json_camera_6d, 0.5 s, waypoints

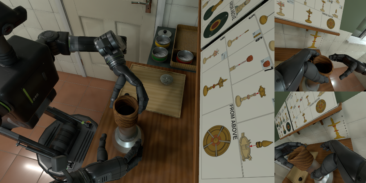R -49 149 511, 17 -48 86, 98 15 -11, 94, tips 15 -8 124, 21 102 125, 4 101 125, -13 102 121, -28 101 104. L -36 49 544, -19 98 -1, -98 -19 9, 76, tips 15 -2 126, 21 -93 126, 5 -93 126, -12 -91 122, -27 -89 109. Base. Camera 760, 2 -60 -80
{"right": {"position": [-0.049, 0.149, 0.511], "rotation": [0.082, -0.866, -0.494, 0.982, 0.155, -0.108], "gripper": 0.094, "thumb": [0.015, -0.008, 0.124], "index": [0.021, 0.102, 0.125], "middle": [0.004, 0.101, 0.125], "ring": [-0.013, 0.102, 0.121], "little": [-0.028, 0.101, 0.104]}, "left": {"position": [-0.036, 0.049, 0.544], "rotation": [-0.088, -0.027, -0.996, -0.978, -0.186, 0.091], "gripper": 0.076, "thumb": [0.015, -0.002, 0.126], "index": [0.021, -0.093, 0.126], "middle": [0.005, -0.093, 0.126], "ring": [-0.012, -0.091, 0.122], "little": [-0.027, -0.089, 0.109]}, "base": [0.000, 0.000, 0.000]}

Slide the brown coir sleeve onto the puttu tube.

{"right": {"position": [-0.048, 0.149, 0.511], "rotation": [0.083, -0.866, -0.492, 0.982, 0.155, -0.107], "gripper": 0.095, "thumb": [0.015, -0.008, 0.124], "index": [0.021, 0.103, 0.125], "middle": [0.004, 0.102, 0.125], "ring": [-0.013, 0.102, 0.121], "little": [-0.028, 0.101, 0.104]}, "left": {"position": [-0.037, 0.100, 0.612], "rotation": [-0.088, -0.026, -0.996, -0.978, -0.186, 0.091], "gripper": 0.062, "thumb": [0.016, -0.025, 0.126], "index": [0.020, -0.077, 0.126], "middle": [0.004, -0.085, 0.126], "ring": [-0.012, -0.091, 0.122], "little": [-0.027, -0.092, 0.108]}, "base": [0.000, 0.000, 0.000]}
